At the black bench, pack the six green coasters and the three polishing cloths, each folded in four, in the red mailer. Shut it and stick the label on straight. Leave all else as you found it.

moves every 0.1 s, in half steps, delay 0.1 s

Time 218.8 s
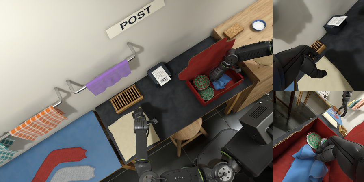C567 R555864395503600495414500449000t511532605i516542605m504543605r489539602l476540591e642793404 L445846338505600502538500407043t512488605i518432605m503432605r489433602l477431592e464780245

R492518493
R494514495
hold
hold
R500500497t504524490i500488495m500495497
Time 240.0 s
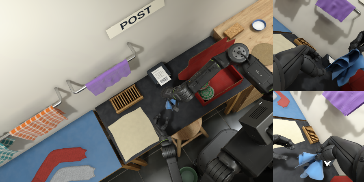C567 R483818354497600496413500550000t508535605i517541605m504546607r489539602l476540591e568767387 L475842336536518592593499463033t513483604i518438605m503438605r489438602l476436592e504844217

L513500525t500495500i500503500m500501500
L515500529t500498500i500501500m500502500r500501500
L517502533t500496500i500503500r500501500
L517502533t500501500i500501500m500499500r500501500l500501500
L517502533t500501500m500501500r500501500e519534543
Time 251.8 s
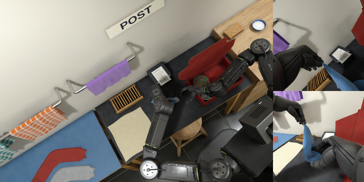C567 R506836360438564455442500581041t513513604i517566605m503566605r489567602l477568592e605800407 L470818367487595529537532413000t511461605i519457606m502459606r489462602l476460592e463799262

L530540460493502496500
L528540461493502496500
L526542461493504496500
L524544463493504496500
L526546464493504496500
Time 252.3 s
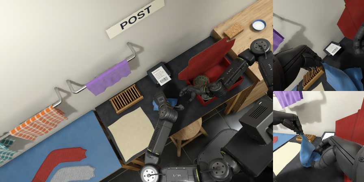C567 R506836360438564455442500581041t513513604i517566605m504566605r489567602l477568592e605800407 L476827358490596525537527411000t511461605i519457606m502459606r489462602l476460592e463802255

L526546464494504498500
L526546464493504499500
L526546464491504498500
L526546464490506496500
L526546464490506496500
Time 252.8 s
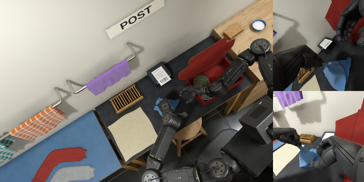C567 R506836360438564455442500581041t513513604i517566605m503566605r489567602l477568592e605800407 L481837350492598520534521409000t511461605i519457606m502459606r489462602l476460592e464805249

L526546464490506496500
L526546464490508496500
L526546464490508496500
L526542464490508496500
L527542463488508495500
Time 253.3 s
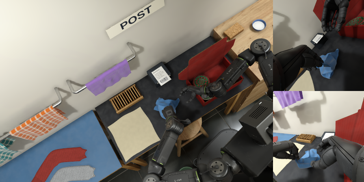C567 R506836360438564455442500581041t513513604i517566605m503566605r489567602l477568592e605800407 L486848342495599513530514406000t511461605i519457606m502459606r489462602l476460592e466807244

L528540461487510497500
L527538460487510497500
L527534463489510498500
L524530466490508496500
L521524473491506498500
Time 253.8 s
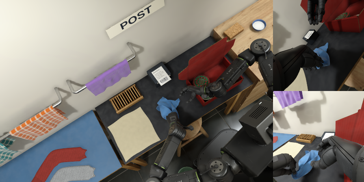C567 R506836360438564455442500581041t513513604i517566605m504566605r489567602l477568592e605800407 L492857334499600505524505403000t511461605i519457606m502459606r489462602l476460592e467808240

L517518478493506499500
L510510488496504499500
hold
hold
L501500498
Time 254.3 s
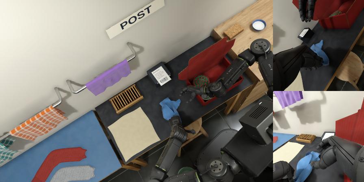C567 R506836360438564455442500581041t513513604i517566605m504566605r489567602l477568592e605800407 L495860329500600500520500402000t511461605i519457606m502459606r489462602l476460592e467809238

hold
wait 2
L497486503499500502500
L495470506499502504500
L490452512499504507500
L488440516499504510500
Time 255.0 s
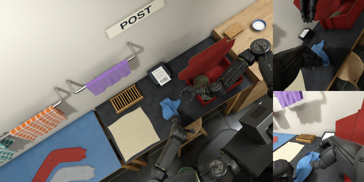C567 R506836360438564455442500581041t513513604i517566605m504566605r489567602l477568592e605800407 L494858330499600500519500402000t511461605i519457606m502459606r489462602l476460592e467808238

L487432518499504510500
L486428519499506510500
L484426518499506510500
L483426520499506510500
L483426520499504510500
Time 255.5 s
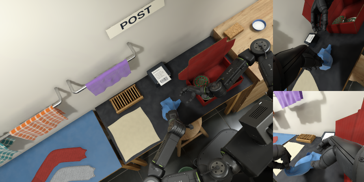C567 R506836360438564455442500582041t513513604i517566605m504566605r489567602l477568592e605800407 L490843334492600499516501401000t511461604i519457606m502459606r489462602l476460592e465803242

L483426520498506511500e489462525
L481426518498506511500e490450523
L483426517499506513500e493438523
Re500500500 L484426518499506513500e494432519
L481426518498506514500e497430519
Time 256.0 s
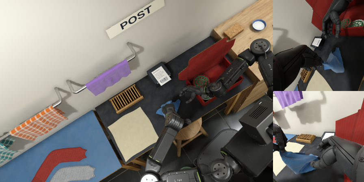C567 R506836360438564455442500581041t513513604i517566605m504566605r489567602l477568592e605800407 L485827338483599499511501401000t511461604i519457606m502459606r489462602l476460592e463794247

L481426518498508514500e501428517
L481426518498508514500e504428514
L483424517500508516500e508428512
L481424516500506516500e509436511
L481426516500506516500e512438513
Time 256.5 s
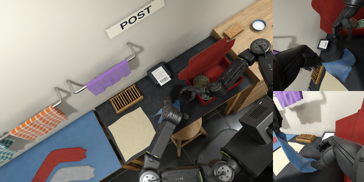C567 R506836360438564455442500581041t513513604i517566605m504566605r489567602l477568592e605800407 L481811342473596499506501400000t511461604i519457606m502459606r489462602l476460592e464779251

L480426517498506514500e512444513
L481426518498508514500e515440510
L480428517498508514500e515448513
L483432514499506513500e514458512
L485440514501506511500e512464510
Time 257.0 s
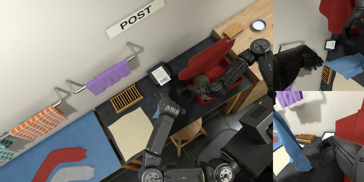C567 R506836360438564455442500581041t513513604i517566605m504566605r489567602l477568592e605800407 L476796346463593500500500400000t511461604i519457606m502458606r489462602l476460592e467766253

L488450511501504511500e512468508
L493462508501504508500e510472506
L496478505e507482504
hold
L501496498
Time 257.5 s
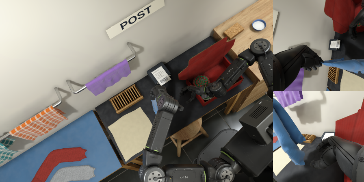C567 R506836360438564455442500581041t513513604i517566605m503566605r489567602l477568592e605800407 L473787349458591501498500400000t511461604i519457606m502458606r489462602l476460592e469759254

L501498498
hold
hold
hold
hold
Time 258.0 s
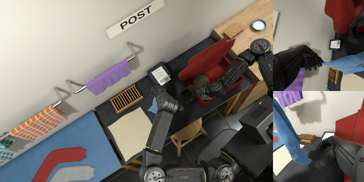C567 R506836360438564455442500581041t513513604i517566605m504566605r489567602l477568592e605800407 L473787349458591501498500400000t511461604i519457606m502458606r489462602l476460592e469759254

hold
hold
hold
hold
hold
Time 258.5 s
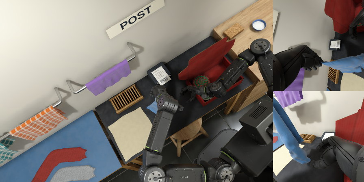C567 R506836360438564455442500581041t513513604i517566605m503566605r489567602l477568592e605800407 L473787349458591501498500400000t511461604i519457606m502458606r489462602l476460592e469759254

hold
hold
hold
hold
hold
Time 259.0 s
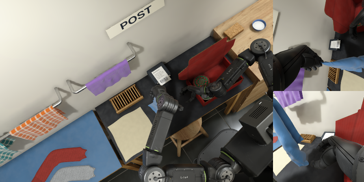C567 R506836360438564455442500581041t513513604i517566605m503566605r489567602l477568592e605800407 L473787349458591501498500400000t511461604i519457606m502458606r489462602l476460592e469759254

hold
hold
hold
hold
hold
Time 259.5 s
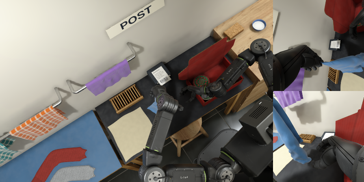C567 R506836360438564455442500581041t513513604i517566605m504566605r489567602l477568592e605800407 L473787349458591501498500400000t511461604i519457606m502458606r489462602l476460592e469759254

hold
hold
hold
hold
hold
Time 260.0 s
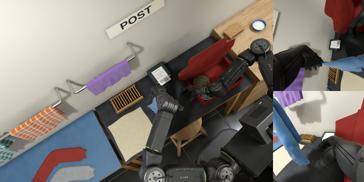C567 R506836360438564455442500581041t513513604i517566605m504566605r489567602l477568592e605800407 L473787349458591501498500400000t511461604i519457606m502458606r489462602l476460592e469759254

hold
hold
hold
hold
hold
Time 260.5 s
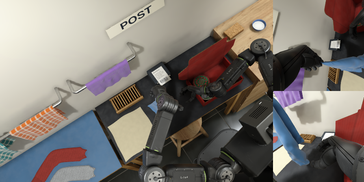C567 R506836360438564455442500581041t513513604i517566605m504566605r489567602l477568592e605800407 L473787349458591501498500400000t511461604i519457606m502458606r489462602l476460592e469759254

hold
hold
hold
hold
hold
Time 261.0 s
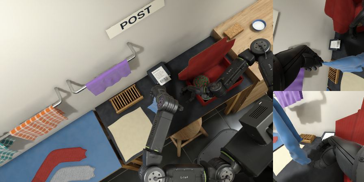C567 R506836360438564455442500581041t513513604i517566605m503566605r489567602l477568592e605800407 L473787349458591501498500400000t511461604i519457606m502458606r489462602l476460592e469759254

hold
hold
hold
hold
hold
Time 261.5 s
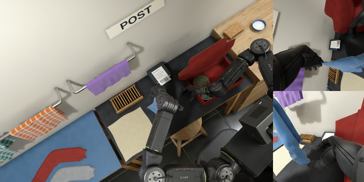C567 R506836360438564455442500581041t513513604i517566605m503566605r489567602l477568592e605800407 L473787349458591501498500400000t511461604i519457606m502458606r489462602l476460592e469759254

hold
hold
hold
hold
hold
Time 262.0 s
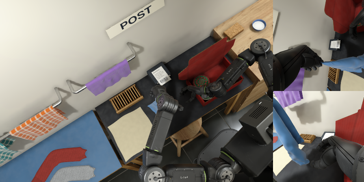C567 R506836360438564455442500581041t513513604i517566605m503566605r489567602l477568592e605800407 L473787349458591501498500400000t511461604i519457606m502458606r489462602l476460592e469759254

hold
hold
hold
hold
hold
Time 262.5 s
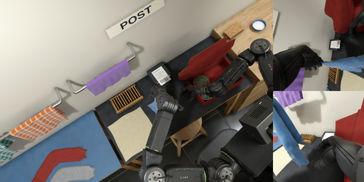C567 R506836360438564455442500581041t513513604i517566605m503566605r489567602l477568592e605800407 L473787349458591501498500400000t511461604i519457606m502458606r489462602l476460592e469759254

hold
hold
hold
hold
hold
hold
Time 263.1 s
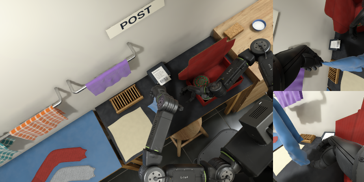C567 R506836360438564455442500581041t513513604i517566605m504566605r489567602l477568592e605800407 L473787349458591501498500400000t511461604i519457606m502458606r489462602l476460592e469759254

hold
hold
hold
hold
hold
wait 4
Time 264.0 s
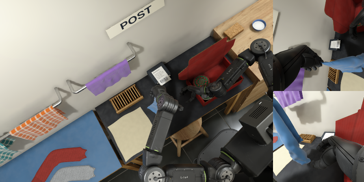C567 R506836360438564455442500581041t513513604i517566605m503566605r489567602l477568592e605800407 L473787349458591501498500400000t511461604i519457606m502458606r489462602l476460592e469759254

hold
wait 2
R497498497499496502500 L504498493
R490498496499492502500 L503498487
R483500496497488503500 L504498480
R477500496496486505500 L505500476
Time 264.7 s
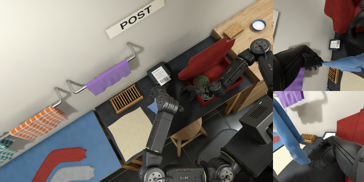C567 R505836360439564453440500580041t513513604i517566605m504566605r489567602l477568592e605800407 L473787348458591501498500400000t511461604i519457606m502458606r489462602l476460592e469759253

R474500496493484505500 L506500471
R471498496493484505500 L508498470
R471498494493484505500 L508498470
R471500494495482506500e481494497 L506498468
R471500494493482508500e481494497 L506500471
